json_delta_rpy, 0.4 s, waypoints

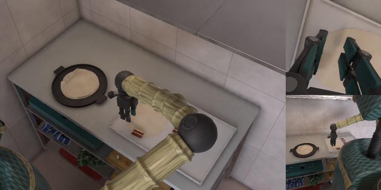R 676 -38 78, -1 -1 -100, 100 6 -2, 31. Camera -16 -600 1340, 51 35 -78, 55 -83 -1

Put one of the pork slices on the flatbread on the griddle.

{"arm": {"position": {"x": -2.2, "y": -3.6, "z": -2.8}, "rotation": {"roll": 0.2, "pitch": -0.1, "yaw": 0.0}, "grip": 0.37}}
